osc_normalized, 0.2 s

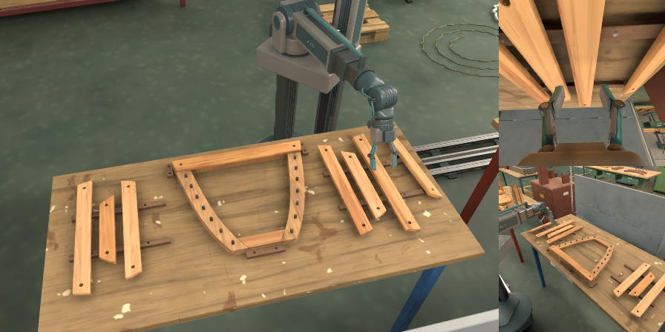R 379 564 78, 32 36 -88, -75 66 0, 60. Base. Camera 1467 807 1156, -55 -41 -73, -59 81 0

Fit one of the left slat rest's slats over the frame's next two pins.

[-0.005, 0.005, -0.005, 0.000, 0.000, 0.000, -0.26, 0.000, 0.000, 0.000]
